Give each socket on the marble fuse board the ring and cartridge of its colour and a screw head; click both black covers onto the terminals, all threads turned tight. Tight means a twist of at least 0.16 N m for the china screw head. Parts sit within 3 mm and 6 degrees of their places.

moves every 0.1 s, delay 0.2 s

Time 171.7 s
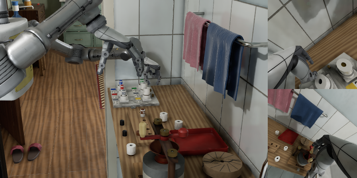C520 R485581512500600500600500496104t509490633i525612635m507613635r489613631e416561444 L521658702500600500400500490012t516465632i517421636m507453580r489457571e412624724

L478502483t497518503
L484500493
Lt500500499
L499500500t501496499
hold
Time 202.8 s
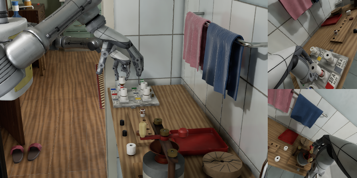C520 R485581512500600500600500496104t509490633i525612635m507613635r489613631e416561444 L480649696500600500405500531017t515473634i516429635m507451568r489453560e376609739

L499499498t500480494
Lt499480494
Lt499480495
Lt499480495
Lt499480495
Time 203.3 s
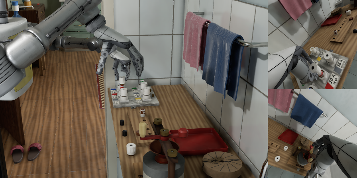C520 R485581512500600500600500496104t509490633i525612635m507613635r489613631e416561444 L480649695500600500405500531017t515473634i516429635m507451568r489453560e376609739

Lt499480494
L498499501t499480494
L498500501t499480494
L499502500t499480495
L499503500t499480495
L499504500t499480495
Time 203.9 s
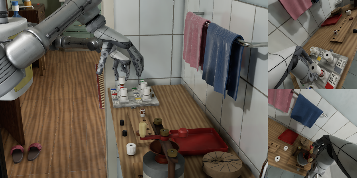C520 R485581512500600500600500496104t509490633i525612635m507613635r489613631e416561444 L480649696500600500405500531017t515473634i516429635m507451568r489453560e376609739

L499504500t499480494
L499504500t499480494
L499504499t499480494
L499504499t499480495
L499504500t499480495
